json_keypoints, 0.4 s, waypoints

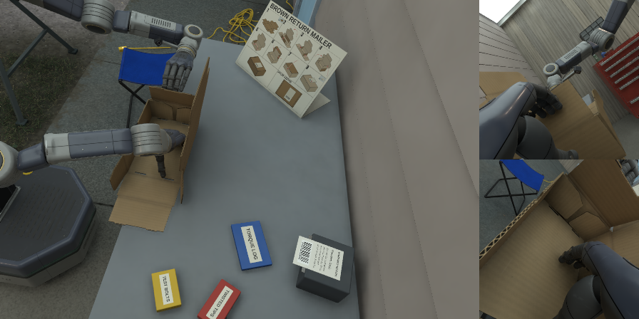R 632 -43 835, 15 2 -99, 4 100 2, 96, tips 15 -12 122, 20 101 125, 5 107 125, -12 107 122, -28 104 103. L 586 146 917, -2 -75 -66, 2 66 -75, 64, tips 15 -7 124, 21 -86 125, 4 -86 125, -13 -87 122, -28 -89 109. Base. Camera 793 -675 1663, 4 63 -77, 98 12 15
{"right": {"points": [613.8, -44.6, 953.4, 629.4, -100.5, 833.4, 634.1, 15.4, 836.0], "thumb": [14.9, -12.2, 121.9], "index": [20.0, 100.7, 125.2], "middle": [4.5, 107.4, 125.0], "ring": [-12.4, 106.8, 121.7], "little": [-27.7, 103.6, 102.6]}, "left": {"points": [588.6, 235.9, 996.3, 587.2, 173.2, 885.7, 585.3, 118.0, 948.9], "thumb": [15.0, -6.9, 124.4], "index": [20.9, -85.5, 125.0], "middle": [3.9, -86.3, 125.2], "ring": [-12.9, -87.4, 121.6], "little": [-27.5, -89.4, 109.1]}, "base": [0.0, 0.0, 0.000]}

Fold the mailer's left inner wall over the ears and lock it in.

{"right": {"points": [613.4, -43.5, 939.8, 628.2, -96.8, 820.8, 632.2, 9.5, 821.2], "thumb": [16.0, -7.2, 122.9], "index": [21.9, 91.6, 127.3], "middle": [4.5, 106.4, 125.0], "little": [-27.9, 104.3, 102.3]}, "left": {"points": [590.4, 200.2, 994.3, 588.6, 148.4, 878.0, 587.1, 86.7, 936.7], "thumb": [15.4, -6.2, 124.3], "index": [20.6, -87.3, 124.9], "middle": [4.1, -87.4, 125.6], "ring": [-12.9, -87.3, 121.6], "little": [-27.7, -89.7, 108.8]}}
